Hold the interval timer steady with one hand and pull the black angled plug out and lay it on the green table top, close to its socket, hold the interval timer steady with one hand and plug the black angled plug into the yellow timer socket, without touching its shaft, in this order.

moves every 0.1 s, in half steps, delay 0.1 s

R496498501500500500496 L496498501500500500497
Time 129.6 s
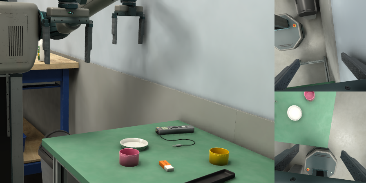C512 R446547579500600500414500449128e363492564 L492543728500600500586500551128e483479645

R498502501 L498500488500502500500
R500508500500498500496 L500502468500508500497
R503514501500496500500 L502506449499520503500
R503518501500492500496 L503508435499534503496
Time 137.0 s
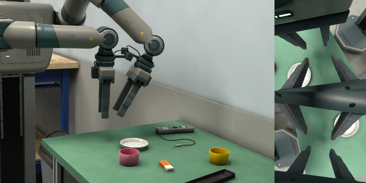C512 R476593591499600505523505403058e393524568 L488592597455589490477500597070e453480624

B503510505
B503510505
B503510505
B503509505
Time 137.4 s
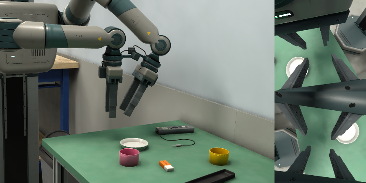C512 R482593594499600505524505403058e400524570 L494592600456589489476500597070e459480627

B503508505
B502508504
B502507504
B502506503
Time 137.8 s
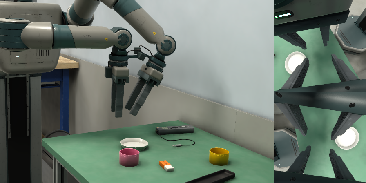C512 R487593596499600505526505403058e405524572 L499592602456589489475500597070e463480629

B502505503
B501504502
B501503502
hold
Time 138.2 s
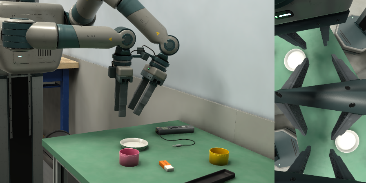C512 R490593598499600505526505404058e408524572 L502592604456589488474500597070e466480631

B500501501
hold
B500501500
hold
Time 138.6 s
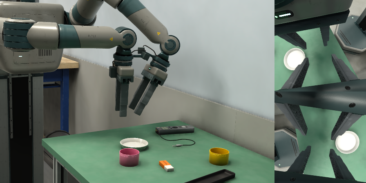C512 R490593598499600505527505404058e409524573 L502592604456589488474500596070e467480631

B501502501
hold
B501502501
B501502501
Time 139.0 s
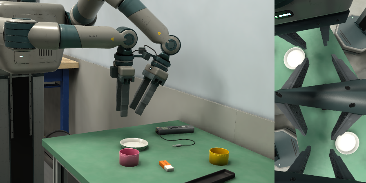C512 R491593599499600505527505404058e410524573 L503592605456589488473500596070e467480631

B501503502
B501504502
B501504502
B501504502
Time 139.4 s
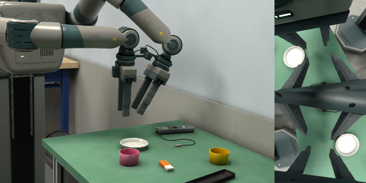C512 R493593600499600505527505404058e412524573 L505592606456589488473500596070e469480632

B501504502
B501505502
B502505503
B502505503
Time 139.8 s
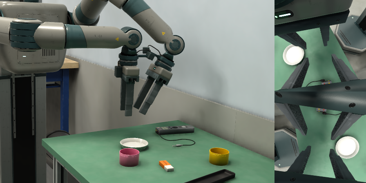C512 R495593601499600505528505404058e414524574 L507592607456589488472500596070e471480633

B502505503
B501505503
B501505503
B501505503
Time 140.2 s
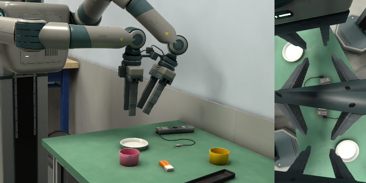C512 R499593603498600505529505404058e417524575 L510592609456589487471500596070e474480635

B502506503
B502506503
B499498499
hold
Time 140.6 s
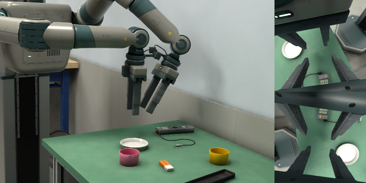C512 R502593604498600505529505405058e421524577 L513592611456589487471500596070e476480637

hold
hold
hold
hold
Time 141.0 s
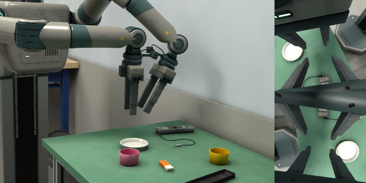C512 R499593603499600505529505404058e419524576 L510592610456589487471500596070e475479636

hold
hold
hold
hold
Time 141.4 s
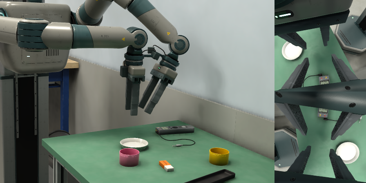C512 R500593604498600505529505404058e419524576 L511592610456589487471500596070e475480636

hold
hold
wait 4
B499498499
B499496498
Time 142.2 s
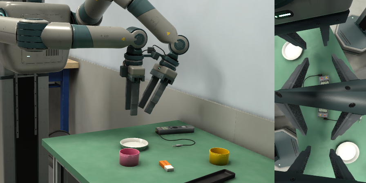C512 R500593604499600505529505404058e419524576 L511592610456589487471500596070e475480636

B498495497
B499495497
B502501502
B510503508
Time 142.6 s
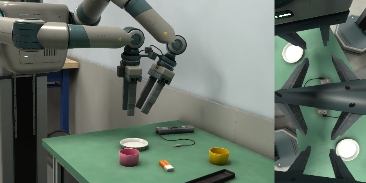C512 R497593602499600505528505404058e416524575 L508592608456589487472500596070e473480635

B520503513
B527501515
B525501514
B515500508
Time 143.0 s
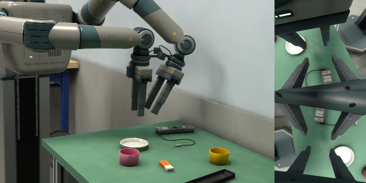C512 R507593601498600505532505405058e425524572 L518593607456589486468500595070e480480633

hold
hold
hold
hold
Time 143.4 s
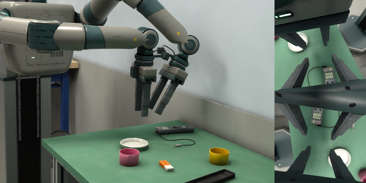C512 R508592600499600505533505406058e429524569 L520591607457589485467500595070e483479631

hold
hold
hold
hold
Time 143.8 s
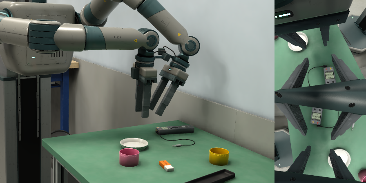C512 R509593600498600505533506406058e429524569 L520593607457589485467500595070e483480631

hold
hold
hold
R508504509 L508504509
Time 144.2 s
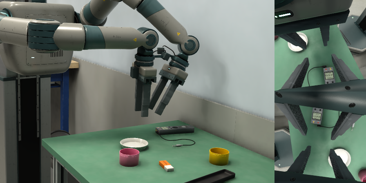C512 R509593600498600505533505406058e429524569 L520592607457589485467500595070e483480631

R519510517 L519510519
R538522532 L538522532
R552536542 L554536542
R559550547500502500500 L561552547
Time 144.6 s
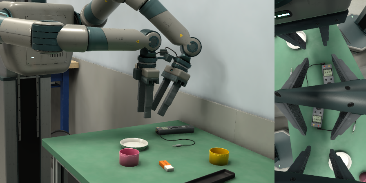C512 R512595602498600505533506406058e432525572 L524594609457589485468500595070e486481632

R558558545 L559560547
R546556535 L547558537498502500500
R531546525 L531548527
R514530514 L515530516
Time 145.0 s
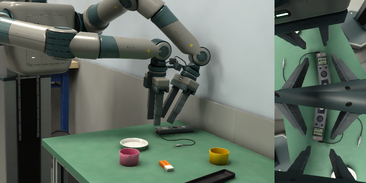C512 R521604609498600505532506405058e440530582 L533603616456589485468500595070e496487634

L505514507
hold
hold
hold
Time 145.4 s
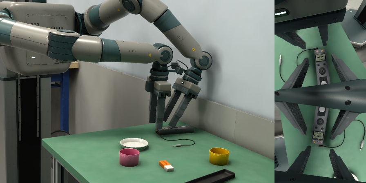C512 R523607610498600505532506405058e442533585 L534606617456589485468500595070e499490635

R494508501498500498464 L498506502502500500494
R492518501 L496516503502500500486
R492528501 L496528501
R494532501e503516506 L496534501
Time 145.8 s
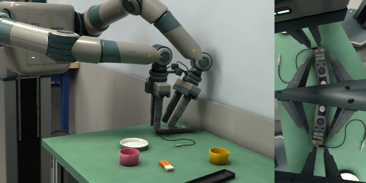C512 R522609610499600504532505405022e441534584 L534608618456589486468500595056e499491635

R498530502 L498532500
R502524502 L498526500500500498494e505534491
R500516502 L498516500e498528490
R498510502
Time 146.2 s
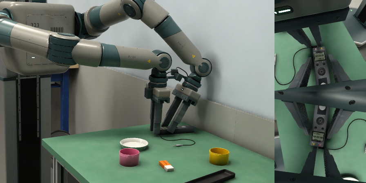C512 R523613610499600504532504405022e441536585 L534613618456589486468500595050e501495634

hold
R498502500 L496500501500500500500
L498498500
L498498500500500500492
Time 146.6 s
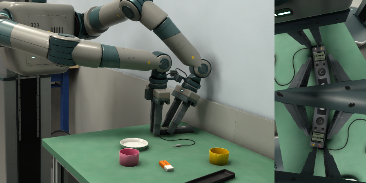C512 R523614610499600504532504405022e442536585 L534614618456589486469500595050e500496633

hold
hold
L498498500500500500492
hold
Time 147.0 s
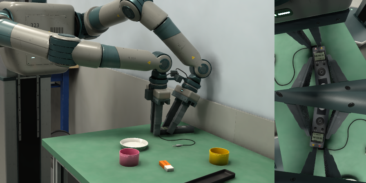C512 R523614610499600504532504405022e442536585 L534614618456589486468500595039e500497633

hold
hold
L498498500500500500490
L498498500500500500490
L498498500500500500490
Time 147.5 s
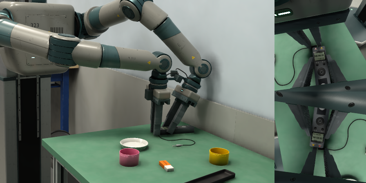C512 R523614610499600504532504405022e442537585 L534614618456589486469500595039e500497633

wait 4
R496498501500502502497
R498498500
R498498502502500502497
hold
hold
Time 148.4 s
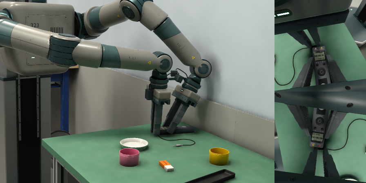C512 R523614610498600504531505405017e442536586 L534614618456589486469500595039e500497633

R496500503500500500500
hold
R496500503500500500496
hold
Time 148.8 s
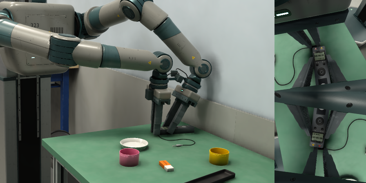C512 R523614610498600504531505405017e442537586 L534614618456589486469500595039e500497633

R498500500502500500505
R498500500502500500492
hold
R496500501
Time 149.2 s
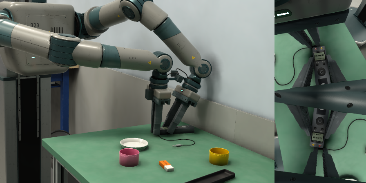C512 R523614610498600505531505405015e442537586 L534614617456589486468500595039e500497633

R494500501500500500504 L498498502
R492500499
R490500500 L500498502
R488500498500500500500
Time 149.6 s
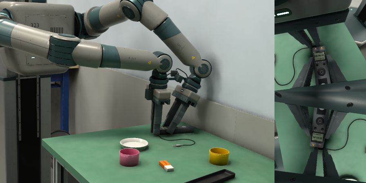C512 R523614610498600505531505405015e442537586 L534614618456589486469500595039e500497633

R483500497
R481500495
R477500494
R472500492494500501507 L500498500
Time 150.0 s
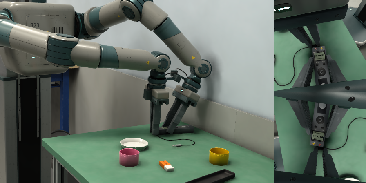C512 R521614610499600505531505405015e441537584 L534614618456589486469500595039e500497633

R468498493483500497500
R464498492474500492500
R463500494468500489500
R469500495470500491500 L494498501
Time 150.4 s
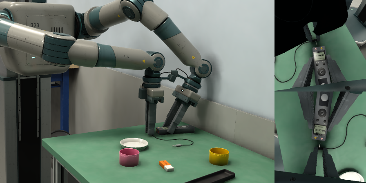C512 R517614609501600496531496405016e438535581 L534614618456589486468500595039e500497633

hold
R490498500489500498510
hold
hold
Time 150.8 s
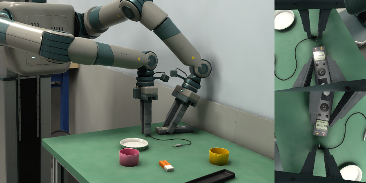C512 R514615608505599485531484406026e437533579 L534614618456589486469500595039e500497633

hold
hold
hold
R498494500500500500508
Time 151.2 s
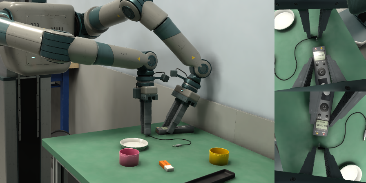C512 R514614608505599485531484406026e437533579 L534614618456589486469500595039e500497633

R498484500
R498472500500500500513
R496462501e500478498
R496464501e500478498
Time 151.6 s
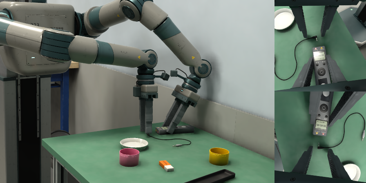C512 R514612608505599485531484406046e437532579 L534614618456589486469500595039e500497633

Re500482498
L498498500
R498494500
hold
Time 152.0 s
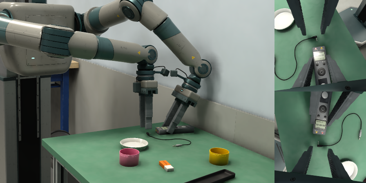C512 R514609608505599485531484406046e437529578 L534614618456589486468500595039e500497633

hold
hold
R496506501498496511475
R496514501497492521500
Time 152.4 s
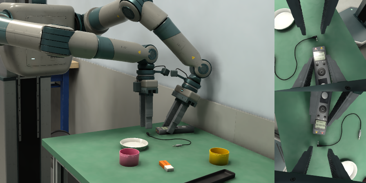C512 R514609608504599485531484406046e437528578 L534614618456589486468500595039e499497633

R496522501495488531500
R496524501495488533500
R496520501496490525500
R496516501
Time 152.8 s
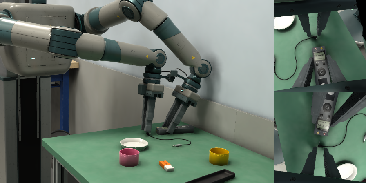C512 R514612608490598483538488408021e443530586 L534614618456589486468500595039e499497633

R496512501
R496512501498500500500
hold
R498504500
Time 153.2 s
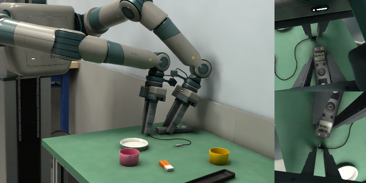C512 R514614608486597482540488409021e445532590 L534614618456589486468500595039e499497633

hold
hold
R496500501500500500497
hold
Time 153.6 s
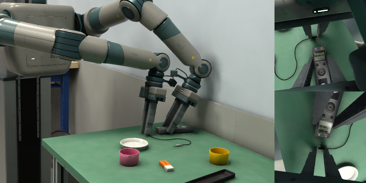C512 R514615608487597481540488409021e445532590 L534614618456589486469500595039e499497633

R496500501500500500496
hold
R498500500500500500494
hold
